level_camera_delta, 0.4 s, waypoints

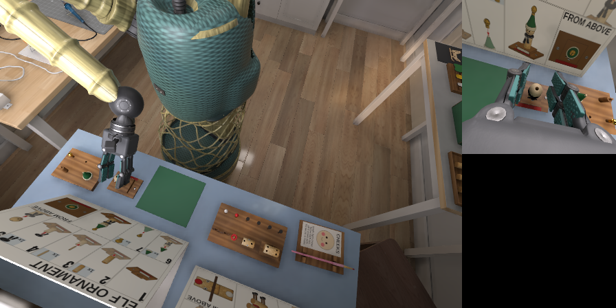R -298 648 236, -24 70 -68, -94 1 34, 44. Base. Camera 734, 8 89 45, 100 -8 0

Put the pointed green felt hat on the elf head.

R502496504500500500501
